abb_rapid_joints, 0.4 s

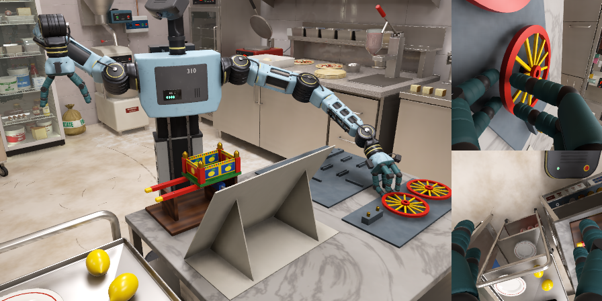R joints 44 132 -20 125 -48 97 104, 263 -393 365, 0 0 -100, 0 100 0, 112, tips 19 -66 131, 19 66 131, -19 66 131, -19 -66 131. L joints 55 68 -82 51 -21 18 -72, 603 604 52, 82 1 -57, 57 1 82, 12, tips 18 -10 121, 19 -37 132, -19 -37 131, -19 -7 119. Torso joints 717. Base. Camera 1523 -227 645, -90 25 -37, 28 96 -2
T_ROB_R: MoveAbsJ [44.5,131.7,-19.6,124.7,-47.9,97.2,104.1], vmax, fine, tool0;
T_ROB_R: g_MoveTo 111.7;
T_ROB_R: Set_thumb [18.6,-65.9,131.2];
T_ROB_R: Set_index [18.6,65.7,131.2];
T_ROB_R: Set_middle [-18.6,65.7,131.2];
T_ROB_R: Set_ring [-18.6,-65.7,131.2];
T_ROB_L: MoveAbsJ [54.8,68.4,-82.4,50.6,-21.4,18.3,-71.9], vmax, fine, tool0;
T_ROB_L: g_MoveTo 11.5;
T_ROB_L: Set_thumb [18.5,-9.7,120.9];
T_ROB_L: Set_index [18.6,-37.4,131.6];
T_ROB_L: Set_middle [-18.6,-37.4,131.0];
T_ROB_L: Set_ring [-18.6,-7.5,119.0];
Set_torso [716.8];
Set_base [0.0,0.0,0.0];

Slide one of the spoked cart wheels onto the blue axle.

T_ROB_L: MoveAbsJ [55.5,67.7,-82.8,49.7,-21.9,18.4,-71.4], vmax, fine, tool0;
T_ROB_L: g_MoveTo 11.8;
T_ROB_L: Set_thumb [18.5,-9.4,120.1];
T_ROB_L: Set_index [18.6,-37.4,130.6];
T_ROB_L: Set_middle [-18.6,-37.0,130.6];
T_ROB_L: Set_ring [-18.6,-7.6,119.1];
Set_base [0.0,0.1,0.0];
